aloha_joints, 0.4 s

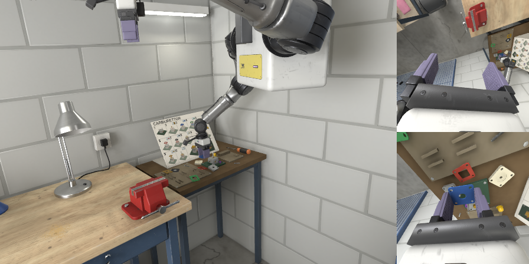R joints -35 53 -1 84 58 -54 -26, 163 -582 77, -6 2 -100, 35 -94 -4, 45. L joints 112 13 -86 94 113 -97 84, 448 -30 691, 0 0 -100, 0 -100 0, 94. Torso joints 674. Base. Camera 385 841 618, -13 -95 -27, -99 16 -6
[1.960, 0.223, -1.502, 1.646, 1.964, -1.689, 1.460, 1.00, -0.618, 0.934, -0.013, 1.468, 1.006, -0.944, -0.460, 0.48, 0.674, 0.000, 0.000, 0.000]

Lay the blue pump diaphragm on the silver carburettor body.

[1.962, 0.223, -1.502, 1.644, 1.965, -1.691, 1.459, 1.00, -0.810, 0.957, 0.084, 1.400, 1.147, -0.754, -0.790, 0.42, 0.673, 0.000, 0.000, 0.000]
